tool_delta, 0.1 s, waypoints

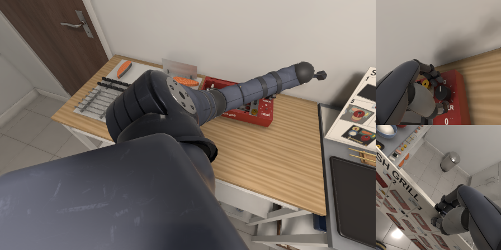R 462 311 -318, -19 98 8, 89 21 -40, 0, tips 15 39 124, 21 54 125, 4 50 126, -13 46 121, -27 50 109. L 372 559 554, -3 100 0, 6 0 -100, 40, tips 15 -19 124, 24 -74 125, 6 -74 125, -10 -41 61, -22 -40 57. Base. Head 73 56. Camera 646, 0 83 56, 100 0 0

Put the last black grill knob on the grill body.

R500499499500500500500t499515494i499492497m500495497r501498499l500500500 L491499477500500500501t499501500i500500500m500500500r500500502l500500502 B500500500 E497499
